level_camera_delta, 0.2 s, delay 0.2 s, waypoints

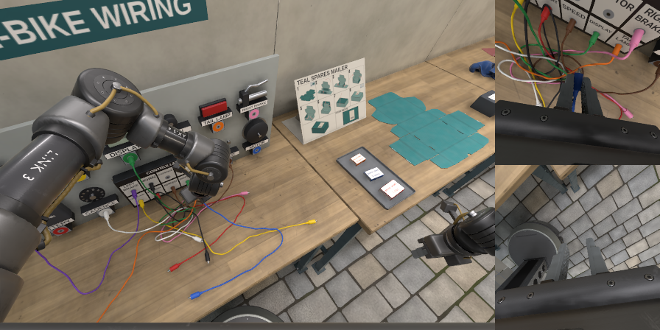R 489 642 196, -1 100 10, 99 0 10, 28. L -179 661 399, -34 88 34, 73 2 68, 13. Base. Head 0 52. Camera 1595, 0 78 62, 100 0 0

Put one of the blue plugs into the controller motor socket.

R499500500500500501500 L460510570510528508487 B500500500
